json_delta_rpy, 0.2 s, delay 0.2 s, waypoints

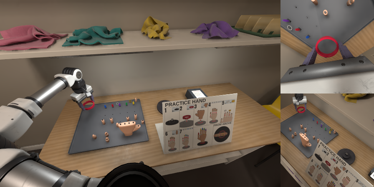R 734 247 143, 1 0 -100, -84 55 -1, 68. Base. Camera 252 -13 630, 73 -12 -67, -16 -99 0

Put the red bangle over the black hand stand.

{"arm": {"position": {"x": -4.1, "y": -55.5, "z": -6.3}, "rotation": {"roll": 0.1, "pitch": 0.5, "yaw": 4.6}, "grip": 0.53}, "base": {"forward": 0.2, "left": -0.5, "turn_left": 0.1}}
